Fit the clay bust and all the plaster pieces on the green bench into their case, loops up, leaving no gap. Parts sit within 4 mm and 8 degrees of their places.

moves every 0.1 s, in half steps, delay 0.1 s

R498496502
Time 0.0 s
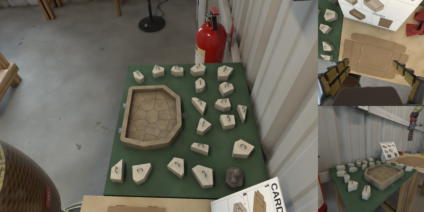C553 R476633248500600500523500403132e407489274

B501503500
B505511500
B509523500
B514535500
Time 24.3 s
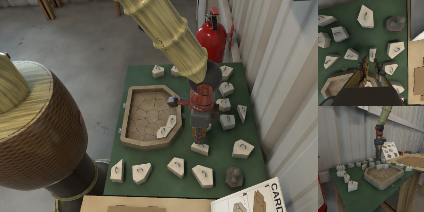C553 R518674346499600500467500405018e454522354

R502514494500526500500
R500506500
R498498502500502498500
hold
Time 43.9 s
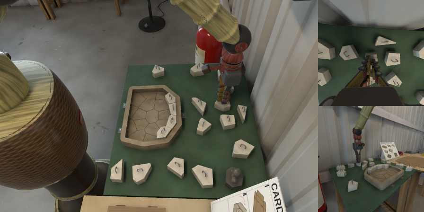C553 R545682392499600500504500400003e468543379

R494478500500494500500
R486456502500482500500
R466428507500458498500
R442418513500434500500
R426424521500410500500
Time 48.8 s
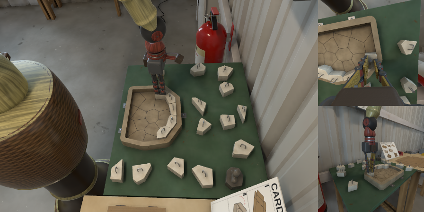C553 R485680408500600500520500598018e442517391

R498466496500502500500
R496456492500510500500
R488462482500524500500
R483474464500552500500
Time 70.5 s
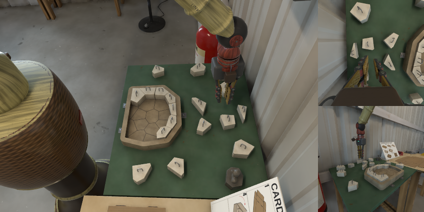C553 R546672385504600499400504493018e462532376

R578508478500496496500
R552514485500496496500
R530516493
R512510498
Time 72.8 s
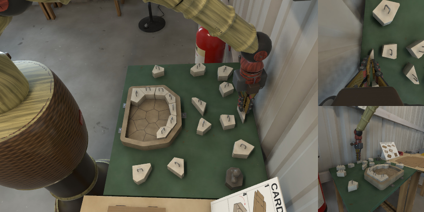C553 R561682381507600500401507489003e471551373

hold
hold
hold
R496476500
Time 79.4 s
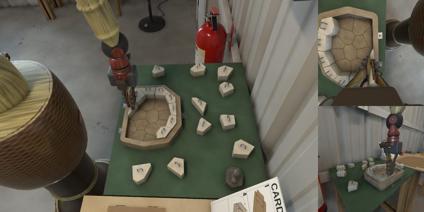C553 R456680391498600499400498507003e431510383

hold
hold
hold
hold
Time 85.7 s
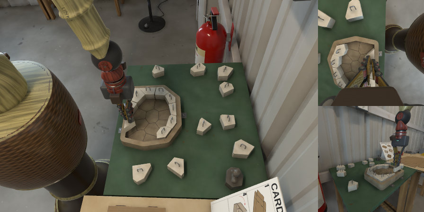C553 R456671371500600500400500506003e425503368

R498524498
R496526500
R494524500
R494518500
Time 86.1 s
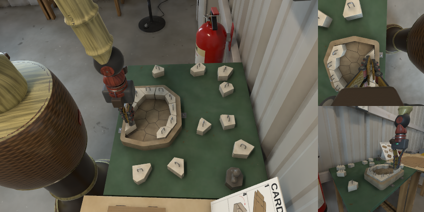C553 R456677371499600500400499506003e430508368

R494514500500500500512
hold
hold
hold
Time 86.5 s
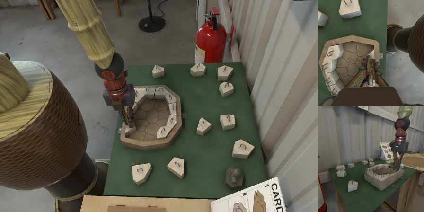C553 R455680371499600500400499506003e431509368

hold
hold
hold
hold
R498484498
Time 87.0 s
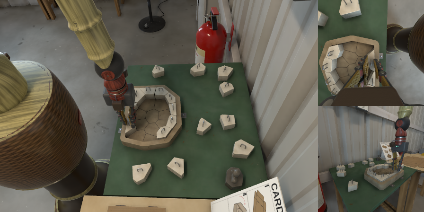C553 R455680371499600500400499506018e431509368

R500470496500502500500
R502460490500508500500
R502462478500518500500
R509474448500538500500
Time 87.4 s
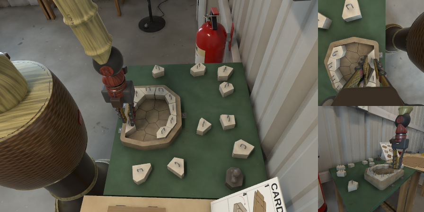C553 R456673369500600500401500512018e427504367

R518488418500560500500
R526496390500580500500
R530498377500592500500
R529498375498598502500
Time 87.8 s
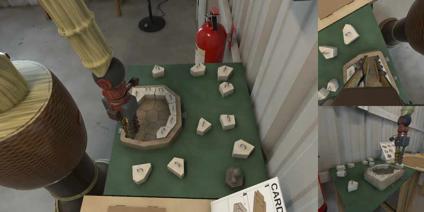C553 R461672350500600501419499559018e427504354

R524500382498598502500
R520504402496592500500
R516510424496582500500
R509514450496562500500
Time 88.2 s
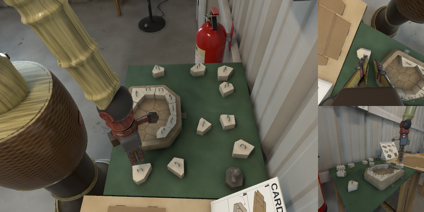C553 R466673331500600502464498593018e429507344

R505518472498540500500
R500514488498520500500
R500506496
hold
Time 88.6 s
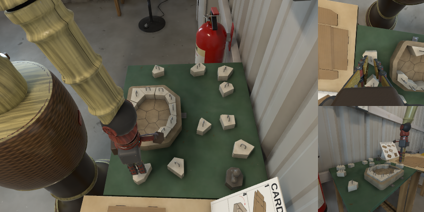C553 R467676325499600501489499599018e431510339

hold
hold
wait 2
R496498504
R496496506
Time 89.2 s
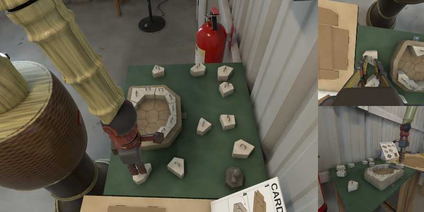C553 R467677325499600501489499599018e431510339

hold
R498496502
hold
hold
R498512502
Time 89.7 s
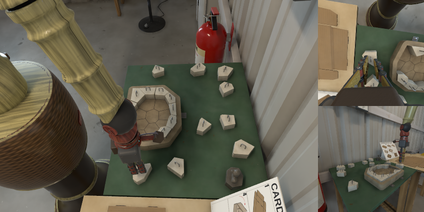C553 R467676326499600501489499599018e431510339

R496526502500500500482
R496530502
R498522500
R498510500
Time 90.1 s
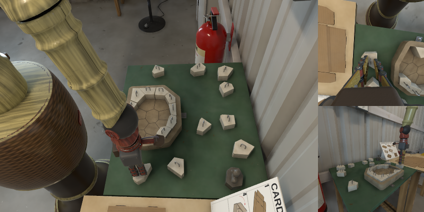C553 R467682326499600501489499599015e435515338

hold
hold
R498496502
hold
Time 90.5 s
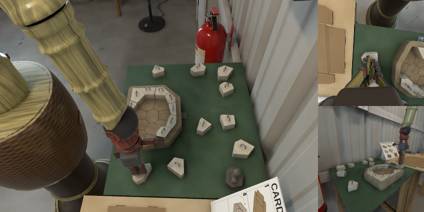C553 R467683326499600501489499599003e435515338

hold
hold
R496476510500482498500
R496454520500462498500
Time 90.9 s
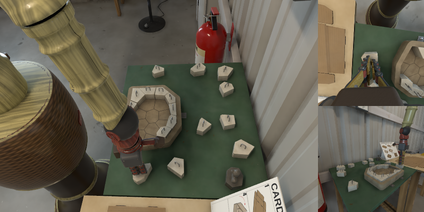C553 R467682326499600501485499599003e434514338

R493430536500432500500
R491424548500408502500
R493440556500392500500
R493464558502386500500
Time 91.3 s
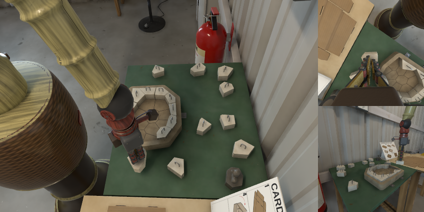C553 R466670333500600500441500580003e428506344

R493486560502382502500
R493494558502382502500
R491498558502382500500
R491496558502382498500
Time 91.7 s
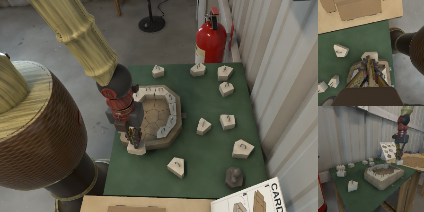C553 R464667346499600500400499501003e425502353

R491496558502382500500
R489498556500384500500
R491502550500386500500
R493506540502394500500
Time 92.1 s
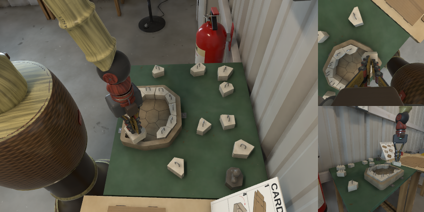C553 R463667356500600499424499435003e425501359

R495512528502418500500
R498516516502444500500
R496514506500470500500
R498506500500488500500
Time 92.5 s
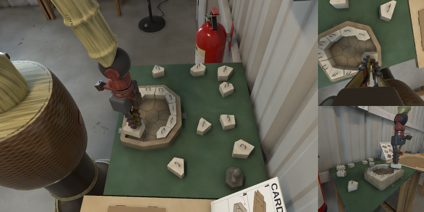C553 R462671362499600500468500405003e427504362

hold
hold
hold
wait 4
R498502498
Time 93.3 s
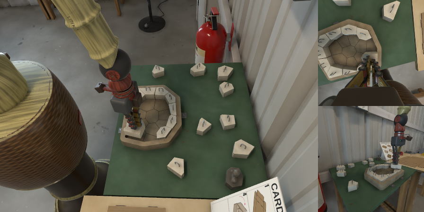C553 R462671361499600500469500405003e427504362

R496508498
R496518498
R498524500
R496528498
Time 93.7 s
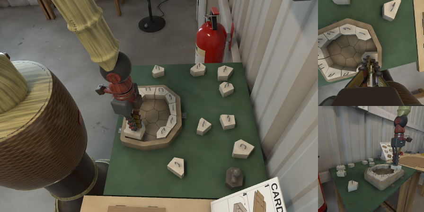C553 R462674361499600500469500405003e429505362

R494524498
R494518498
R494512498500498500512
hold
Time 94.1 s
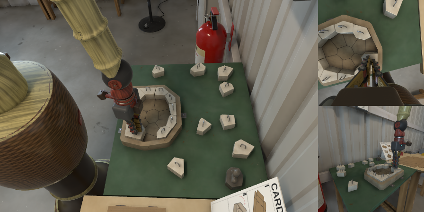C553 R462680361499600500470500405003e433510362

R498500500
hold
hold
hold
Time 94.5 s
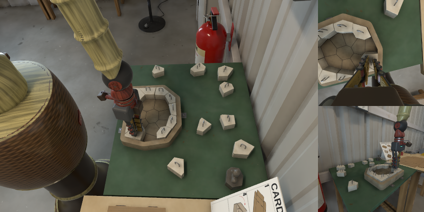C553 R462680361499600500470500405017e434511362

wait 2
R498482500
R500468500500502498500
R508458500500508498500
R520460500500516500500
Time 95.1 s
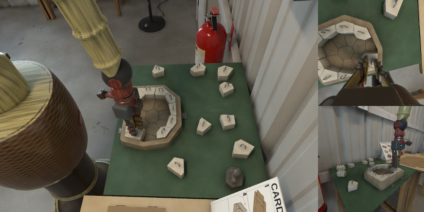C553 R462676361500600500469500405018e430507362

R556472505500536500500
R586488508500558500500
R612498510502576500500
R626498511502584500500
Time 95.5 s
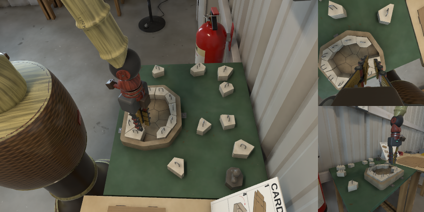C553 R475672362500600500442500418018e435508363

R630496511500588500500
R628496511500590500500
R622496512500590498500
R616498512500590496500
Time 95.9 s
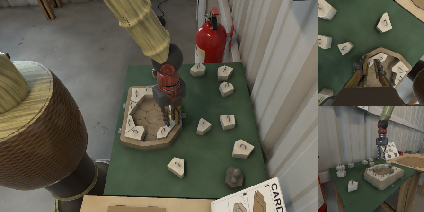C553 R501672365498600500406499467018e446516365

R600502510500584498500
R580508508500576498500
R552514505500558498500
R528516503500538496500
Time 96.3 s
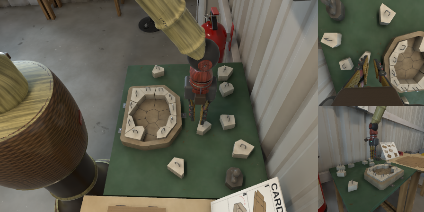C553 R519673367498600500402498517018e453523365

R510512500500520496500
hold
hold
R498498500
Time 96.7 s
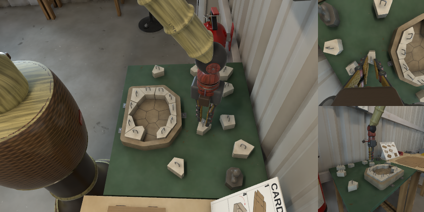C553 R523676367500600500406500535018e456526366

hold
hold
hold
hold
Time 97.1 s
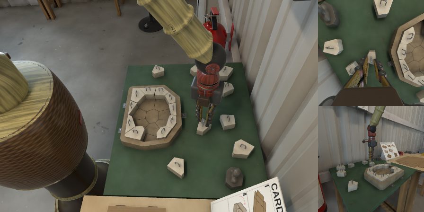C553 R524676367500600500406500535018e456527366

hold
hold
R498510500
R498524500500500500482
R496532500
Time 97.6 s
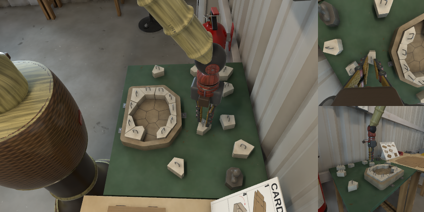C553 R523679367500600500406500535018e457528366

R498524500
R498510500
hold
hold
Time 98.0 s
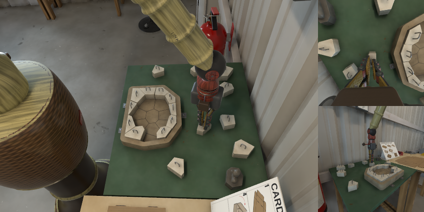C553 R524683367500600500406500535004e458531366

hold
hold
hold
hold
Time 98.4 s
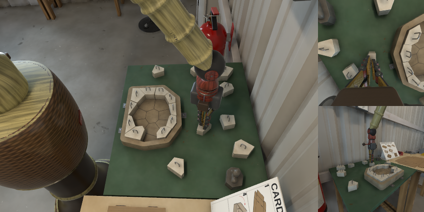C553 R523683367500600500406500535003e458531366

R492478500500494500500
R482456498500484500500
R460430493500460500500
R434420489500434502500
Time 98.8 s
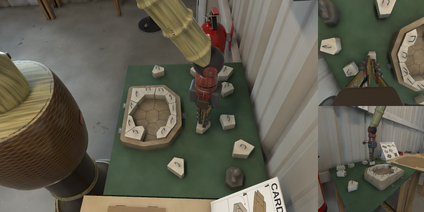C553 R520676367500600500403500523003e454524365

R412426484500412502500
R400442482498398502500
R394468480498390502500
R394486480500388502500
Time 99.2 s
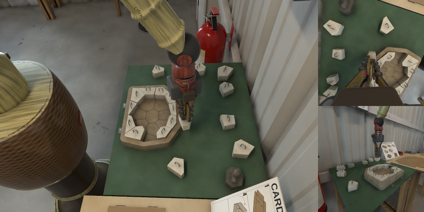C553 R504665364501600500406501466003e443512364

R394498480500388504500
R398498480500388502500
R410498482498392502500
R424500486498398500500
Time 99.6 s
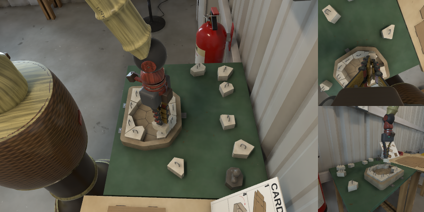C553 R482664359500600500466500406003e430504361

R446510491498418502500
R464520493500442502500
R482526496500468502500
R492526498500486500500
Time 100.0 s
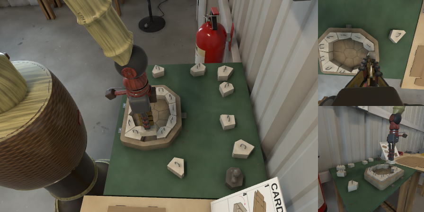C553 R473668358500600500510500400003e430504360

R498518500
R498508500
hold
hold
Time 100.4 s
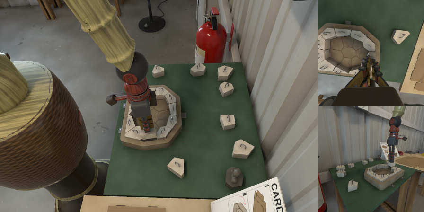C553 R474671358500600500511500401003e432506360

hold
hold
R498498500
R498502500
R496506500
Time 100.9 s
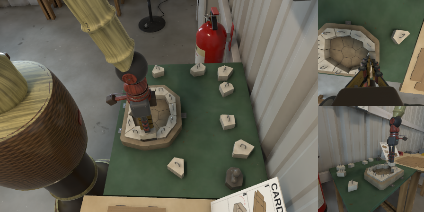C553 R474671358500600500511500401003e432507360

R496510500
R498510500
R498510500
R498508500
